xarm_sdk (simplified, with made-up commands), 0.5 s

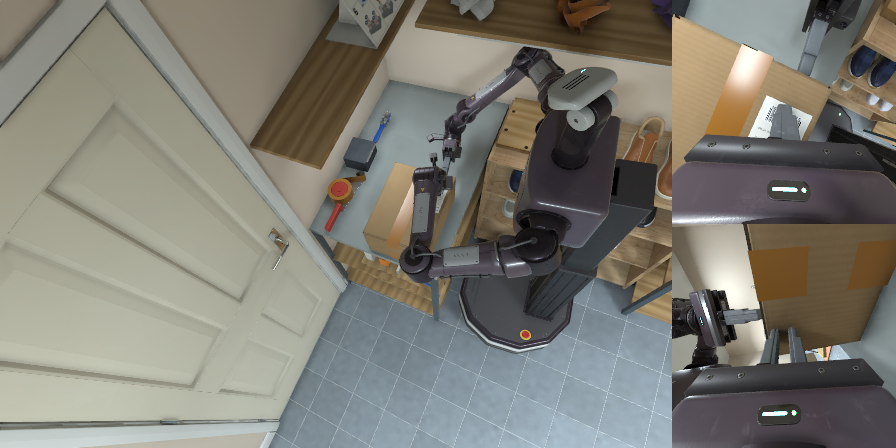R 399 -178 969, -4 98 -17, 1 -17 -98, 13. L 409 -96 1010, 11 -40 -91, -97 -25 0, 0. Base. Camera 196 663 2394, 34 -33 -88, -91 -34 -23
right.set_servo_cartesian([399.0, -177.8, 969.3, -100.0, 0.0, 2.6])
right.set_gripper_position(100)
left.set_servo_cartesian([409.2, -95.8, 1010.2, 180.0, -24.7, -75.3])
left.set_gripper_position(0)
base.move(0.0, 0.0, 0.0)

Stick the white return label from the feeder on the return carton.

right.set_servo_cartesian([399.4, -175.9, 969.3, -100.0, 0.0, 2.7])
left.set_servo_cartesian([408.2, -110.8, 1019.9, 179.9, -25.1, -75.3])
base.move(0.0, 0.2, 0.0)
